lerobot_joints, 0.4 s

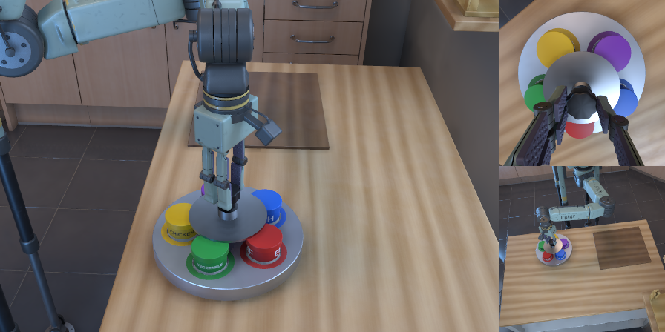R joints -8 99 78 104 -101 -99 128, 569 -342 119, 0 0 -100, 71 70 0, 36. Torso joints 617. Camera 478 -1016 659, 15 79 -59, 98 -17 1
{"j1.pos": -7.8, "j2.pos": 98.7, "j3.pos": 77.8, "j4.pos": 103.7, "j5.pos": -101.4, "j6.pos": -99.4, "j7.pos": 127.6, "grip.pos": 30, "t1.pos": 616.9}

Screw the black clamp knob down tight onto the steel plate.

{"j1.pos": -7.4, "j2.pos": 98.1, "j3.pos": 77.9, "j4.pos": 103.4, "j5.pos": -100.9, "j6.pos": -100.0, "j7.pos": 162.7, "grip.pos": 26, "t1.pos": 619.1}
